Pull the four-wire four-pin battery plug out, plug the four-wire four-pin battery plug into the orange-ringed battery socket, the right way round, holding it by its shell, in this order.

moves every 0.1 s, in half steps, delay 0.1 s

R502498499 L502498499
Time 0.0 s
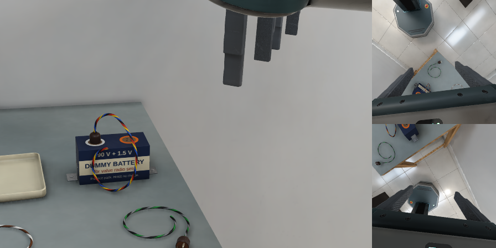C522 R550569525500600500541500591128e604473584 L523561444500600500460500408128e514510361

L497500505500496500500
L489504513500492500500
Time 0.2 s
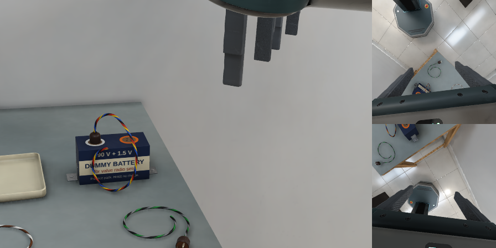C522 R550569525500600500541500591128e604473584 L523561444500600500460500408128e514510361

L471510531500482500500
L452518551500470500500
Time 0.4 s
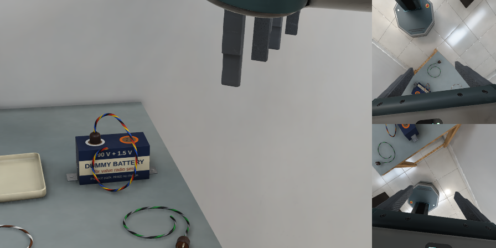C522 R550569524500600500541500591128e604473584 L522562445500600500462500407128e513510362

L427528572500454500500
L406538593501440502487
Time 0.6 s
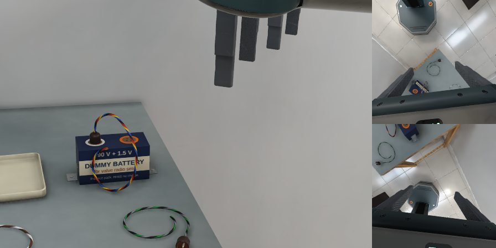C522 R550569524500600500541500591128e604473584 L518563449500600500470500405128e512511364

L392544605501428502500e473520603
L386548613501420502471e475516613
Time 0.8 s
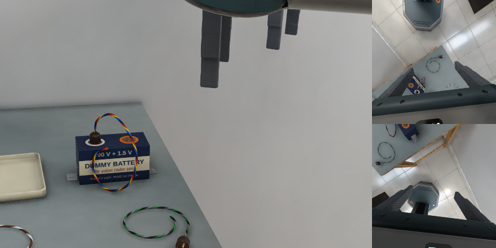C522 R550569525500600500541500591128e604473584 L510567456501600500487500401115e510512371

R504498501 L383550616501414502500
L381554616501408502477
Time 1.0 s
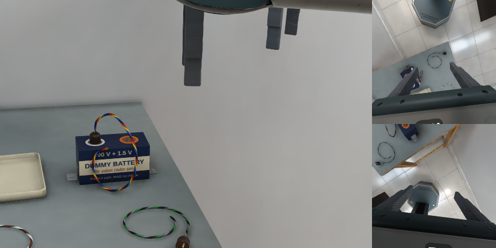C522 R550569525500600500541500591128e604473584 L501570465501600500509500400097e508513379

L380556614499402504500
L382560612499394504480
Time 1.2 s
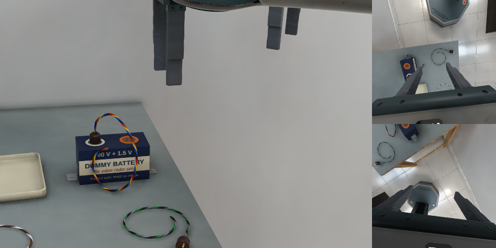C522 R550569525500600500541500591128e604473584 L489576477502600499540499408074e507516395

L385560609499388504500
L394562602501384504494
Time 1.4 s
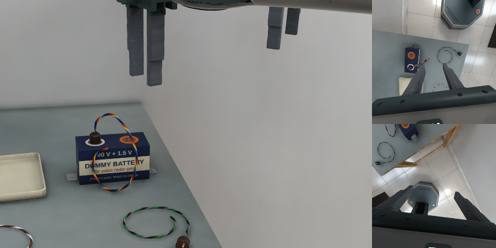C522 R550569525500600500541500591128e604473584 L482580484502600499559498419054e506517400

L404560593502382506500
L415558582502380506500
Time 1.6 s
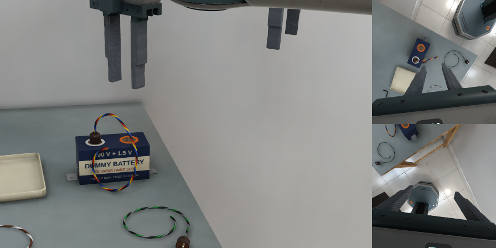C522 R550569525500600500541500591128e604473584 L472586494502600499586498449048e508520418

L430554567499388504500
L446546551499398504500
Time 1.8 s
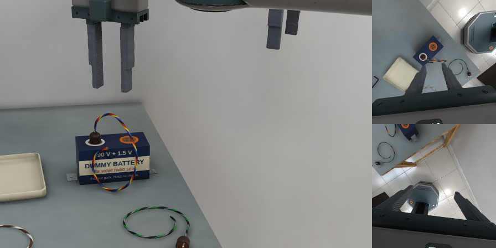C522 R550569525500600500541500591128e604473584 L467590499502600500596498471048e509522423

L461540538501424504500
L472534526501454504500
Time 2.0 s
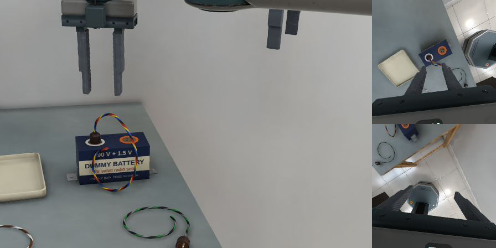C522 R550569525500600500541500591128e604473584 L462594504501600499600499503048e513525436

L482524516
hold
